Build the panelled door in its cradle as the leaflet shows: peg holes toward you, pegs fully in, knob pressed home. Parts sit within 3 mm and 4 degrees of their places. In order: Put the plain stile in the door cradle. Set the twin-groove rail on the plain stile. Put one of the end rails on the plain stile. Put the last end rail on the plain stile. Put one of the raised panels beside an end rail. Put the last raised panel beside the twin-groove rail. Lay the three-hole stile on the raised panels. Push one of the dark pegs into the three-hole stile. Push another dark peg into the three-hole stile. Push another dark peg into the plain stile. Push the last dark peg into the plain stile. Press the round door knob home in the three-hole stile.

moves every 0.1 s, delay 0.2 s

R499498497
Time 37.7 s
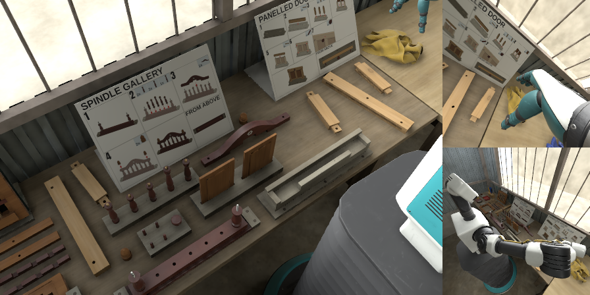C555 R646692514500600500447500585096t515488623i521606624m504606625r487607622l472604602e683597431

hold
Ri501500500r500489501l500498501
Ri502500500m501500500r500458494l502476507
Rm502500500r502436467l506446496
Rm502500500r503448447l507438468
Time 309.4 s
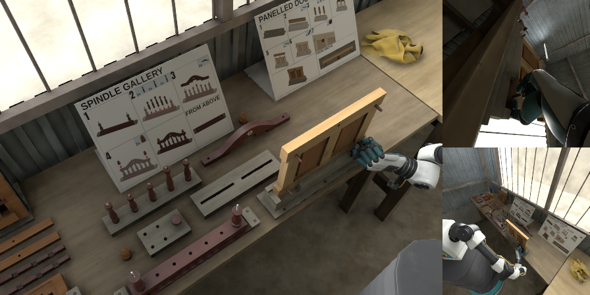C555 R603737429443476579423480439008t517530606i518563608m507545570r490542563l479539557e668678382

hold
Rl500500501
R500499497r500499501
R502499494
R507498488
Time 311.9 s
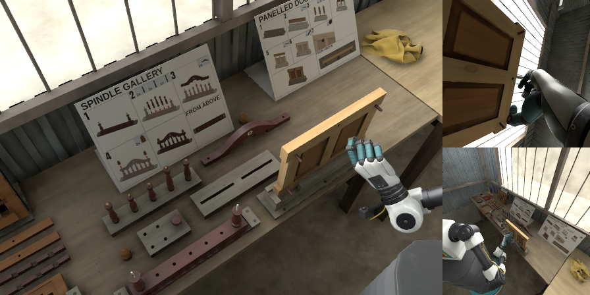C555 R587694404502482598422439491027t516518607i516576608m507544574r490540566l479539559e674685366

R452455511483510509500
R448466516480507507500
R443477519478505506500
R439490519476502505500
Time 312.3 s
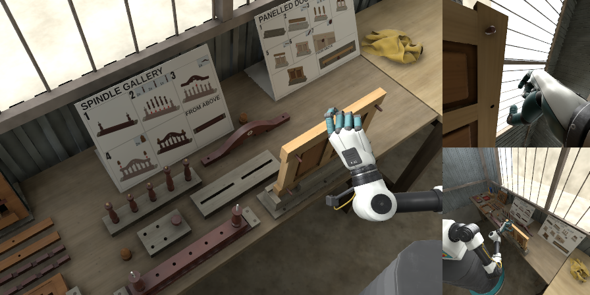C555 R569676408520508598432430520027t516518606i516576608m507544574r490540566l479539559e649703358

R436502517475500503500
R436514512475498501500
R437523506475497499500
R441530499477496498500
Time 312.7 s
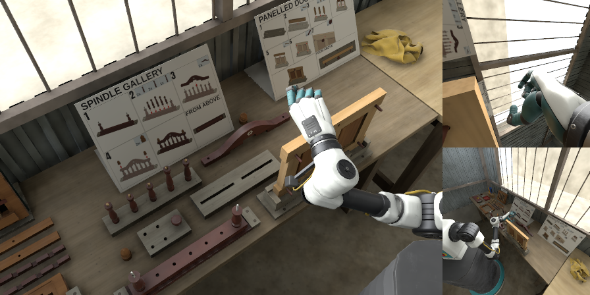C555 R545675415522542588437437545027t516518606i516576608m507544574r490540566l479539559e613709351

R444534493478495497500
R447537486479494496500
R449539480481493496500
R452540475483493496500
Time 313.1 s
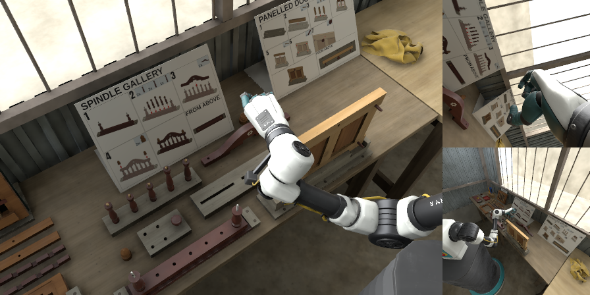C555 R520688413519567572432457559027t516518606i516576608m507544574r490540566l479539559e591705345

R455541471484493497500
R457541468484492497500
R460541466485492497500
R461541465486491498500
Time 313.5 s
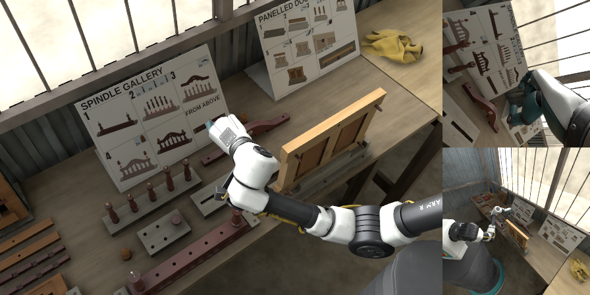C555 R501705402517581556424475560027t516518606i516576608m507544574r490540566l479539559e580700338

R462542464487491498500
R465542464487491499500
R466542464487492499500
R470539467488492499500
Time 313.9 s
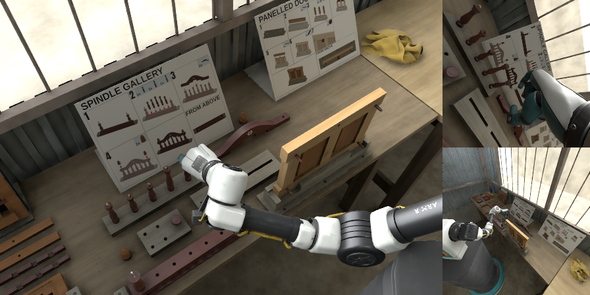C555 R484722387515590541416489553027t516518606i516576608m507544574r490540566l479539559e572695333

R474534471490493500500
R481527477491495500500
R488519484493496500500
R494510491
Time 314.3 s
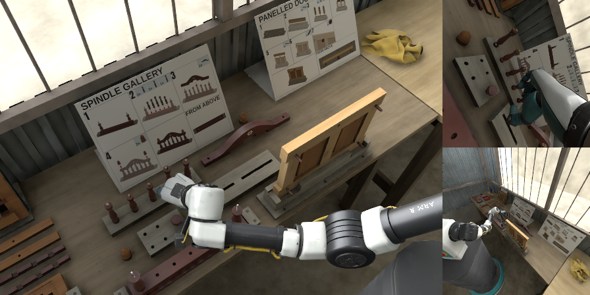C555 R472737374512595528411498545027t516518606i516576608m507544574r490540566l479539559e564688332

R499504496499499501500
hold
hold
hold
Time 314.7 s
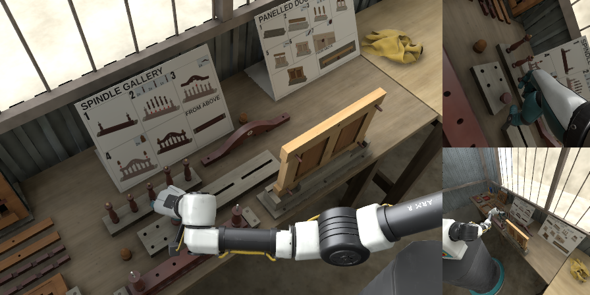C555 R469742371511597523410500543027t516518606i516576608m507544574r490540566l479539559e563687332

hold
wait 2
R502499499
hold
R502498499
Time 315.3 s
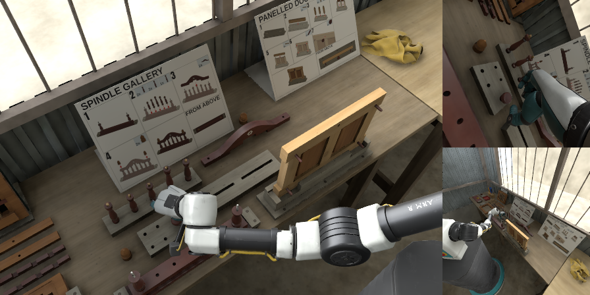C555 R469742371511597524410500543027t516518606i516576608m507544574r490540566l479539559e563687332

hold
hold
R501507500
R501516502
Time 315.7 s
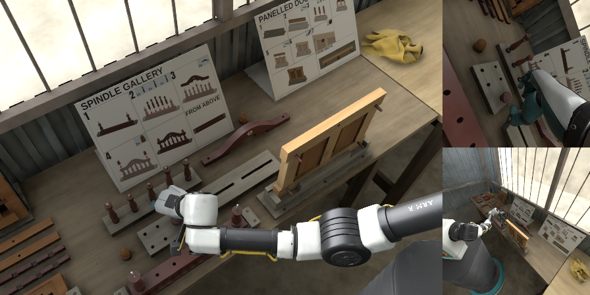C555 R470742371511597524410500543027t516518606i516576608m507544574r490540566l479539559e564687332

R501519502
R500516501
R500511500
R501506500
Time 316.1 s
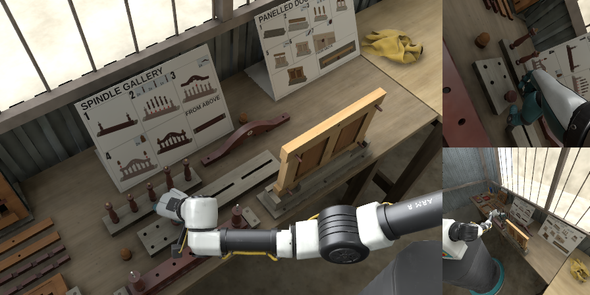C555 R470749372512597523410500543027t516518606i516576608m507544574r490540566l479539559e562686333

R501502499
hold
hold
R501498499
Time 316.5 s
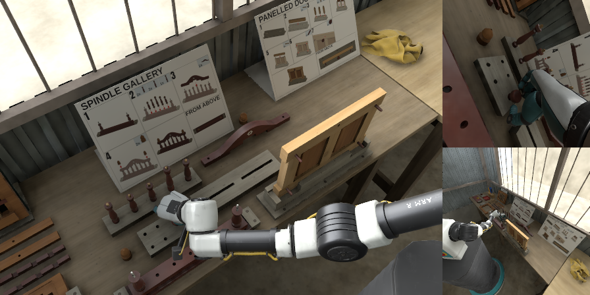C555 R469751372511597524410500543027t516518606i516576608m507544574r490540566l479539559e562686334

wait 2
Rt501505500i501495500
hold
Ri501495500
Ri500495500
Rt500501500i500495500
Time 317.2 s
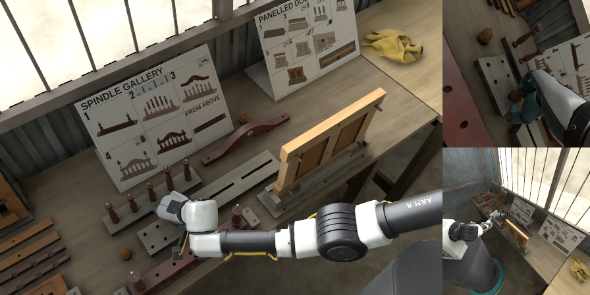C555 R469751372511597524410500543021t517522606i517572608m507544574r490540566l479539559e562686334

Rt500499500i500495500
Rt500496500i501495500
Ri501495500
Ri501495500
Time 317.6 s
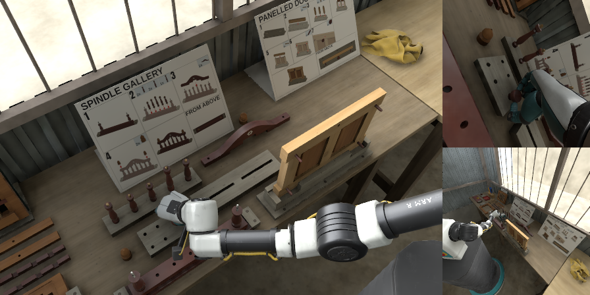C555 R470751372511597524410500543018t517522607i517566608m507544574r490540566l479539559e562686334

Ri500497500
Rt500505499i500497498r500500499
Rt500511498i501493496m500500497r500500497l500500498
Rt501515496i502489493l501500497
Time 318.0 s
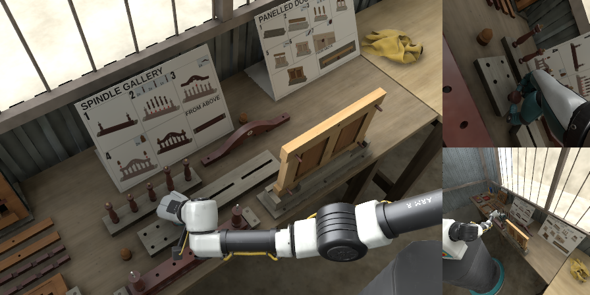C555 R469751372511597524410500543018t517520606i518562608m507544574r490540566l479539559e562686334

Rt501512496i502489494m500500497r500500497
Rt502513496i503486494m500500497r500500497l501501497
Ri503485493m500500497
Rt501512495m500500497r500500497l500500498
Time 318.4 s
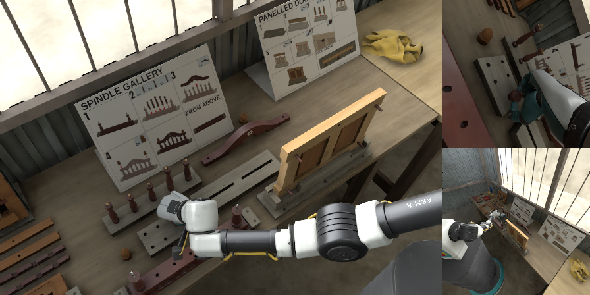C555 R470751372511597524410500543012t517526606i518562607m507544570r490540562l479539556e562686334

Rt501513494i502482490m500500497r500501497l500500498
Rm500500497l500500498
Rt501512494i502483491m500500497r500501497l500501498
R501495499m500500497r500501498l500501498
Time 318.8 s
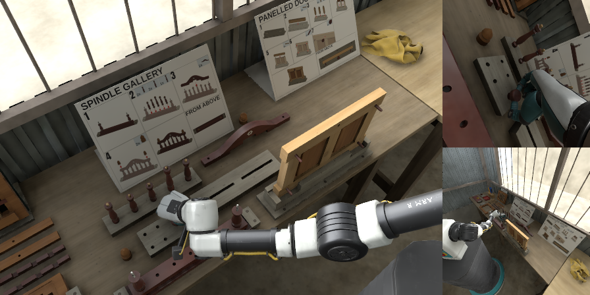C555 R470751372511597523410500543012t517527607i518563608m507544566r490540559l479540553e562686334

R501491499
R501488499500500500500
R501483499t505511494i491485490m500501499r500501499l500501499
R502478501501501501500
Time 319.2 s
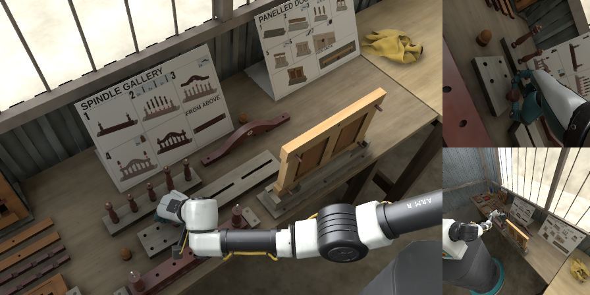C555 R470749372511597523410500543009t514528607i530561608m507544564r490541557l478541552e563686333

R504473504502503502500t507511494i493483489r500501499
R509465513504507504500
R514457522507511506500t503510494i501482490r500501500
R521451530509514509500
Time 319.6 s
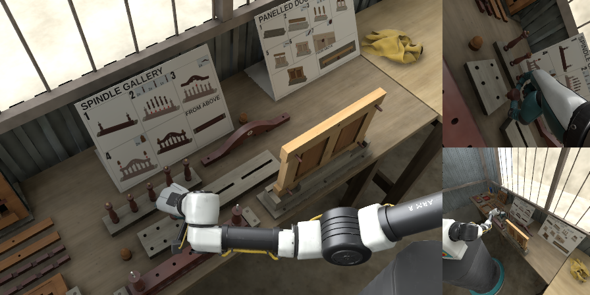C555 R471739375509596525412496547011t521528607i518564609m507545563r490542556l478542551e566689332

R526450535511516510500t498511494
R531451538511517511500
R533452537511517512500
R536453536511516512500
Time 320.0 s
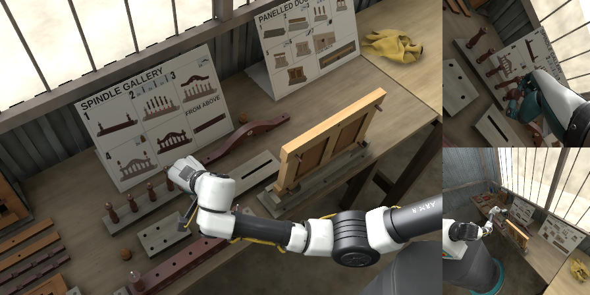C555 R480719389502593537425477563011t522528607i518564609m507545563r490543556l478542551e573695335

R539454535511515513500
R543456533512515514500
R546458530512515514500t497511495
R550460524513514514500
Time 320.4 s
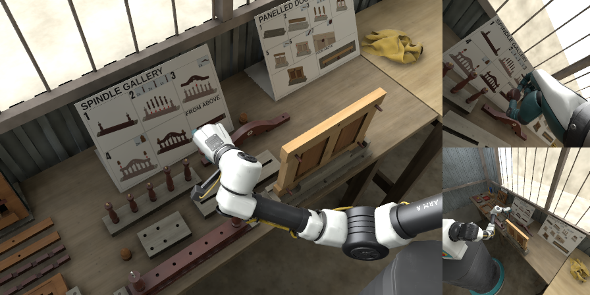C555 R495701404495586550447455572011t521528607i518564609m507545563r490543556l478542551e582701341

R554462518514513515500
R558466509516512516500
R561468502517511516500
R563471494518509515500
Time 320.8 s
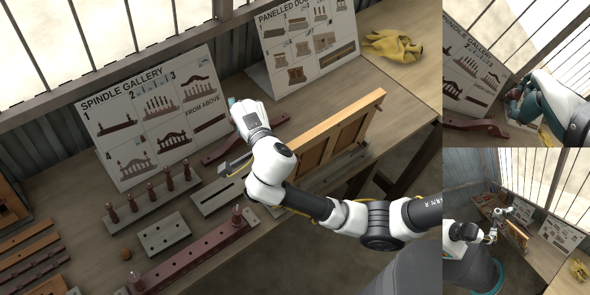C555 R516686413488573567472433569012t519528607i518564609m507545563r490543556l478542551e597706347

R563475488518507513500
R564480483519505512500
R564486479520504511500
R564496476521502508500
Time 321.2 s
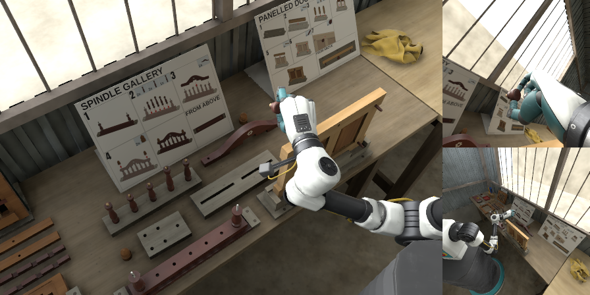C555 R542675410482552584493414551012t519528607i518563609m507545563r490543556l478542551e621710349

R562506475521500506500
R558519477521497504500
R553530481521495502500
R543538489519493499500t498511494
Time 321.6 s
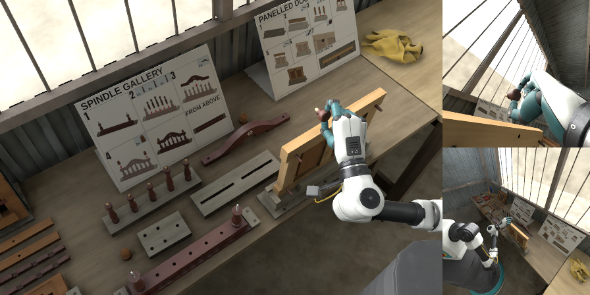C555 R568675402478524595503403525012t519528607i518563609m507545563r490543556l478542551e656702352

R532538497515493498500
R520532503511494498500
R511524505507495498500
R504513503504497498500
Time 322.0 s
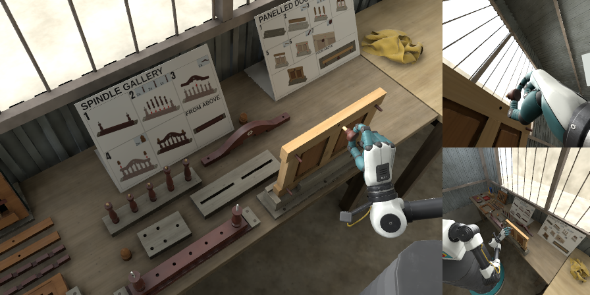C555 R582689399469503595501400503011t518528607i518564609m507545563r490543556l478542551e672690359

hold
R499500499
hold
hold
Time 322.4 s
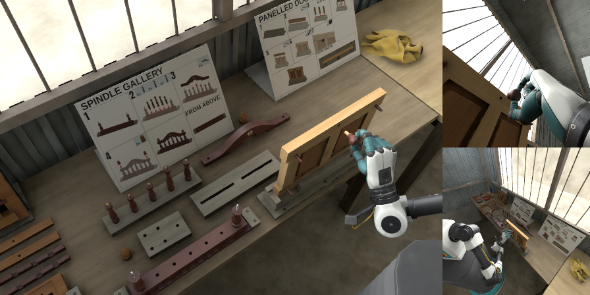C555 R583692400466500594500400500011t518528607i518564609m507545563r490543556l478542551e673688361

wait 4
R497499499
Rt499510495i504482489
R497499499
hold
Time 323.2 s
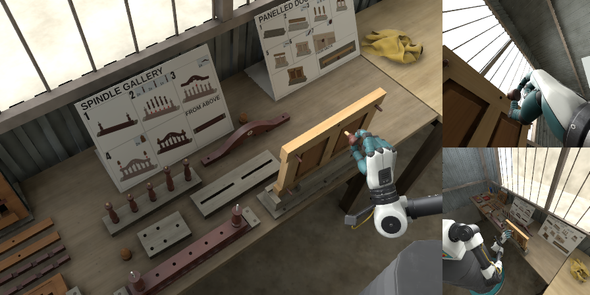C555 R583692400466500594500400500011t518528607i518564609m507545563r490543556l478542551e673689361

hold
R499499499
R498499501
R496500505
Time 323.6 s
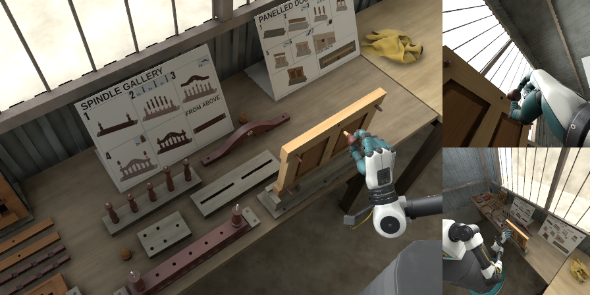C555 R583692400466500594500400500012t517528607i518563608m507545563r490543556l478542551e672689361

R494500509500499500500
R493500510
R494500507499499500500
hold
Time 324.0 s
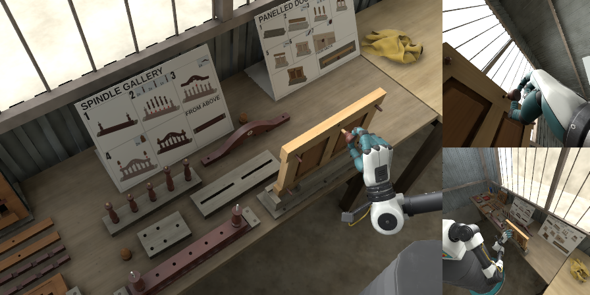C555 R581693404466500594500400500012t517528607i518563608m507545563r490543556l478542551e671689364

hold
hold
hold
hold
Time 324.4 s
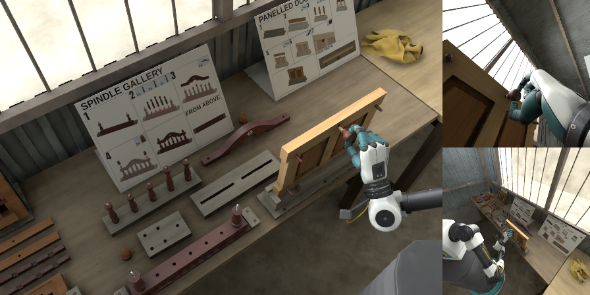C555 R580693404465501594500400501012t517528607i518563608m507545563r490543556l478542551e671689364

R499498501
R498497502501500500500
R498497502
R498498502
R498498502
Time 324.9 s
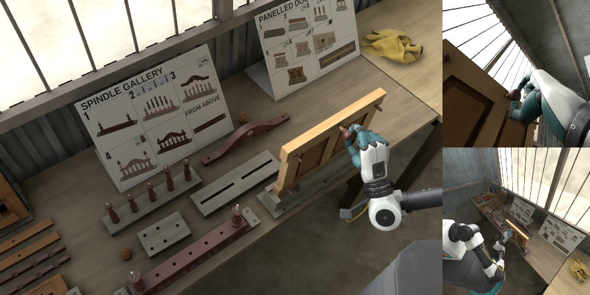C555 R580693405465500594500400500012t517528607i518563608m507545563r490543556l478542551e670688366

hold
R498498501
R497499501
R496499502
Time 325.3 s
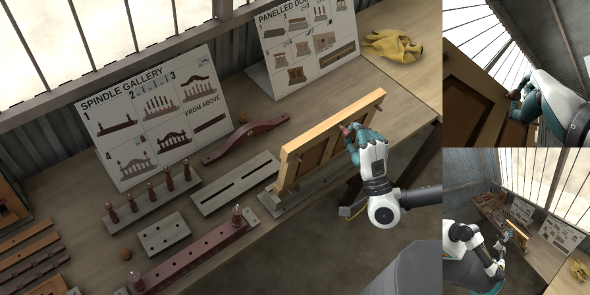C555 R580692406465500594500400500012t517528607i518563608m507545563r490543556l478542551e670688367

R496499502
R497499501
hold
hold
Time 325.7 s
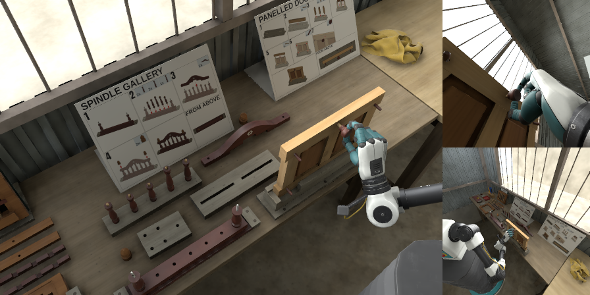C555 R579692407465500594500400500012t517528607i518563608m507545563r490543556l478542551e669688367

hold
hold
R498499500
R497499502499500499500
R495498504498500499500
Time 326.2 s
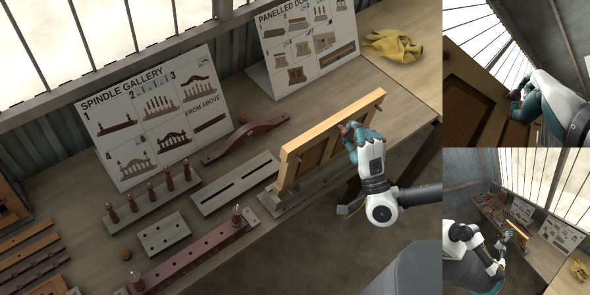C555 R579692407465500594500400500012t517528607i518563608m507545563r490543556l478542551e669688367

R495498504498500498500
R495498504498500498500
R496498504497500498500
R495498504497500498500
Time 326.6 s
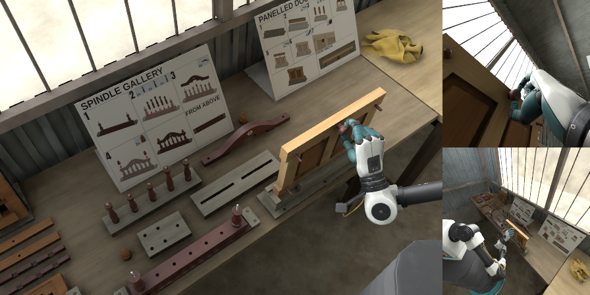C555 R578692409465503594498400503012t517528607i518563608m507545563r490543556l478542551e669687369

R495498504497500498500
R495498504498500498500
R495498504498500498500
R495499504498500499500
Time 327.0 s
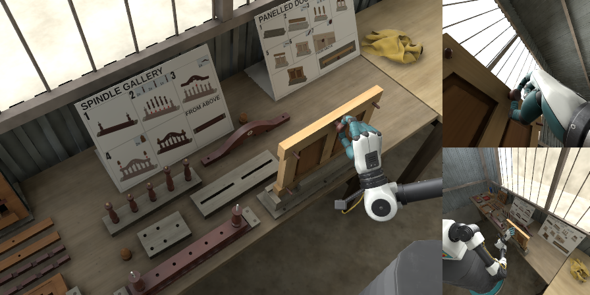C555 R576692411465508593495400507012t517528607i518563608m507545563r490543556l478542551e668686371

R495499505
R495499505
R494499506500500499500
R494499507
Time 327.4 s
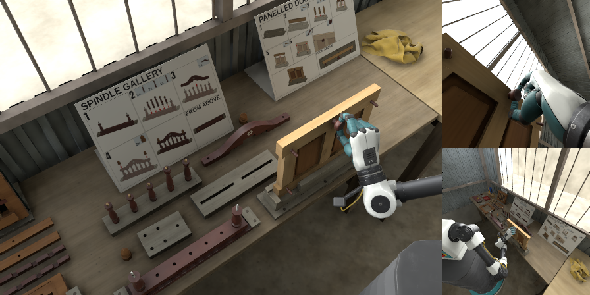C555 R575692413465510593494401509011t517528606i518563608m507545563r490543556l478542551e668686372

R493500507t499510496
R493500507
hold
hold
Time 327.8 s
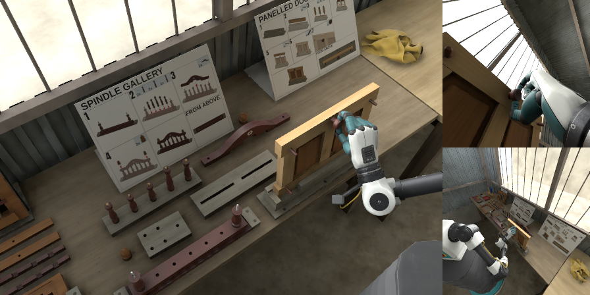C555 R575692414465511593494401509011t515528606i518563607m507545563r490543556l478542551e667686373

R496500504
hold
hold
R498500501
R500500498
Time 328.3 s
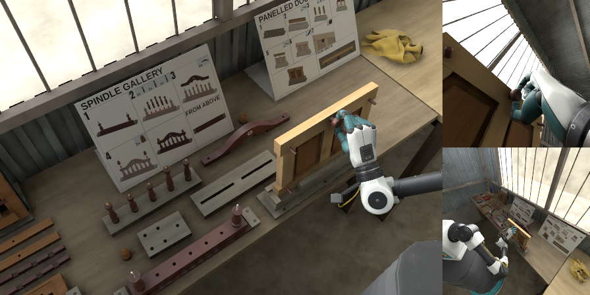C555 R574692415465511593494401509011t515528606i518563607m507545563r490543556l478542551e667686374

R502500495501500501500
R504500492502500501500
R505501490503500501500
R505501490504500502500
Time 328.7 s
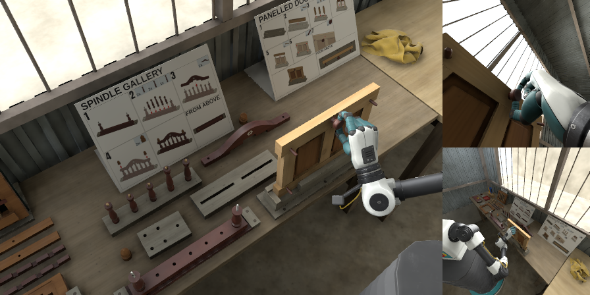C555 R575692413465510593495400508011t515528606i518563607m507545563r490543556l478542551e668686372

R505500491504500502500
R503500493503500502500t502510495
R502500495503500501500
R501499497
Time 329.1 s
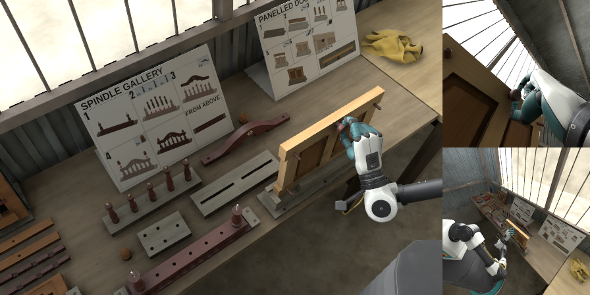C555 R578692409465504594498400504011t515528607i518563608m507545563r490543556l478542551e669687369

R500499498501500500500t501507497i503484492
Rt500502498i502488495m500501499r499501499
Rt499501498i502489495
hold
R498499499
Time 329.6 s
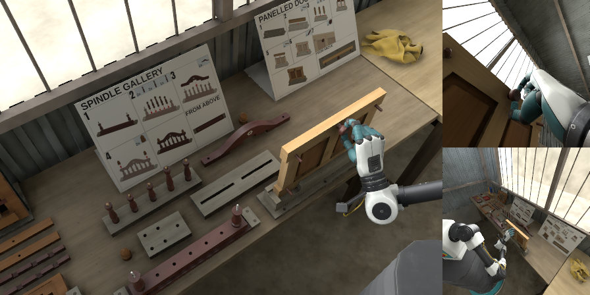C555 R578692409465503594498400502013t516526607i518563608m507546562r490544556l478542551e669687369

Rt500502499i502492497
Rt500501500i500498499
Rt500499500i500501500
Rt499497500i499503500
Rt499494501i499506500m500500501r500500501
Rt498490501i499514499m500499505l500499501
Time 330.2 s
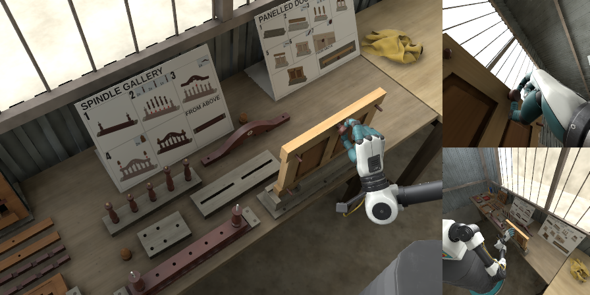C555 R578692409465503594498400502015t516525607i518564608m507546562r489544555l478542551e669688369

Rt500493499i499512499m500499506r500498503l501498505
Rt500497498i499507499m500498508r500498505l501498504
Rt502501498i500501500m499499507r501496506l501498506
Rr500499506
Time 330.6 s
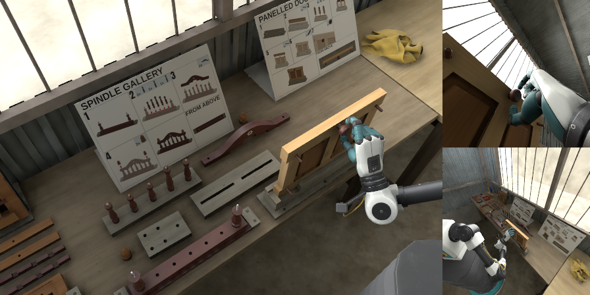C555 R578692409465503594498400502030t515516607i516577607m507545567r490542558l478540553e669688369

Rm500500503r500499505l501500504
Ri500499500m500500502
hold
hold
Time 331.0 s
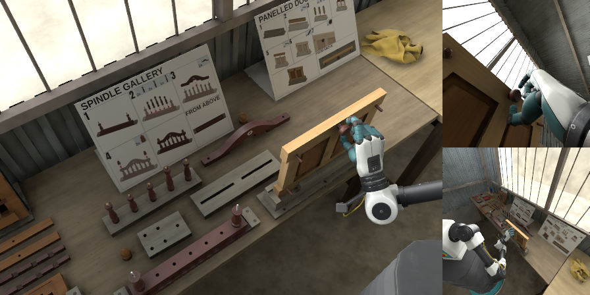C555 R578692409465503594498400502028t516518606i516577607m506543573r490540565l479539559e669688369

R500499497
R505499491
R510498482
R516498473
R521499467
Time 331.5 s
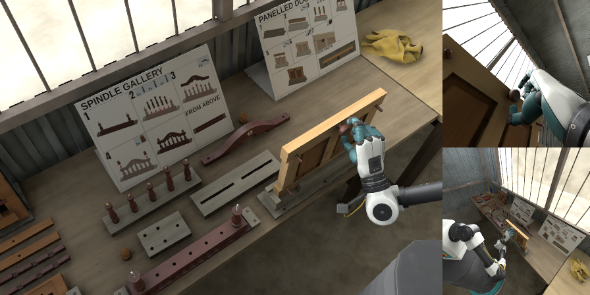C555 R580693407465503594498400502027t516518606i516576607m506543574r490540566l479539559e671687366

R522499466
R520499468
R515499475
R509499484
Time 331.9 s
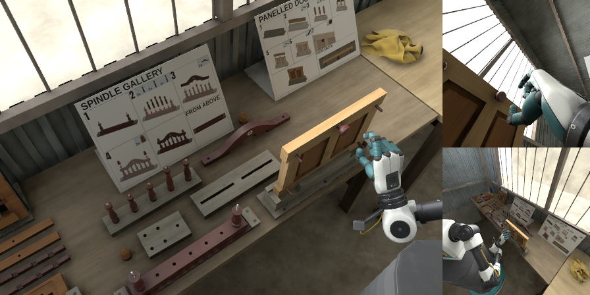C555 R589692394465503594498400502027t516518606i516576607m506543574r490540566l479539559e679686353

R503499492
R500499497
hold
hold
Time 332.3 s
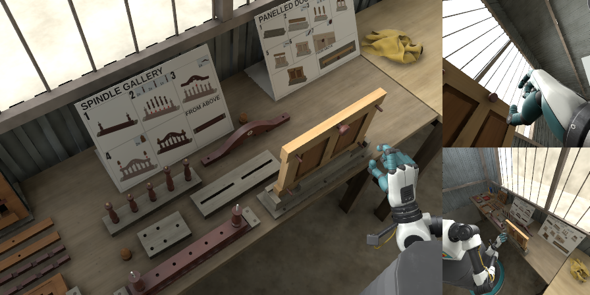C555 R592692388465503594498400502027t516518606i516576607m506543574r490540566l479539559e682685349

hold
hold
hold
hold
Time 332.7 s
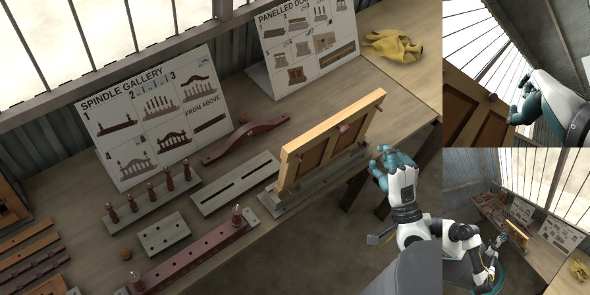C555 R592692388465503594498400502027t516518606i516576607m506543574r490540566l479539559e682685349

hold
hold
hold
hold
